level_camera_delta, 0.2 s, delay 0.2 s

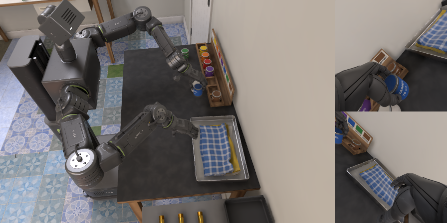R 24 846 541, 5 100 0, 100 -6 8, 72, tips 13 -3 104, 17 82 105, 3 82 105, -11 82 102, -23 82 89. L 108 908 858, 8 100 -1, -99 9 13, 39, tips 13 -14 104, 18 -67 105, 3 -65 105, -11 -59 103, -23 -61 92. Base. Camera 998, -4 79 62, 100 5 0

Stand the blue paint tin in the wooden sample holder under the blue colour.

R500500500500500500501t500499500i500501500m500500500r500500500l500500500 L544472557500498500485t501479495i499513498m501508498r500500500l500500500 B500500500
